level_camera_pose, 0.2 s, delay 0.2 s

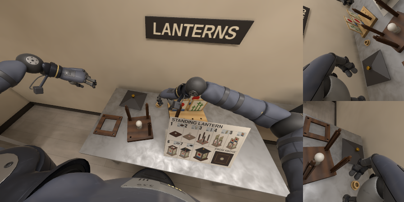R 77 454 338, 2 100 1, -78 1 63, 40, tips 15 19 124, 23 75 125, 7 75 125, -10 40 66, -21 39 59. L -367 393 437, -3 91 42, -100 0 -9, 50, tips 15 -14 124, 23 -80 125, 6 -79 125, -10 -40 66, -21 -39 60. Base. Head 12 50. Camera 764, 0 77 64, 100 0 0
R519613334502600501422501563040t500500500i500500500m500500500r500500500l500500500 L408598359497591542400500491050t500500500i500500500m500500500r500500500l500500500 B500500500 E500500

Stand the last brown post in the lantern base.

R529615341490599492441500581040 Lr500500499 E499500
